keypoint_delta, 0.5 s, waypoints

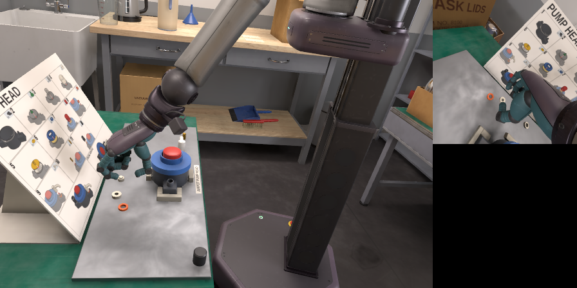R -149 426 560, 0 100 0, -94 0 -35, 20, tips 16 22 106, 17 70 107, 6 44 74, -10 40 66, -22 39 60. Camera 512, 6 49 87, 99 -12 0

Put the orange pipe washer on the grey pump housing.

R494512491494500497503499500t500501500i500501500m500500501r500500501l501500500
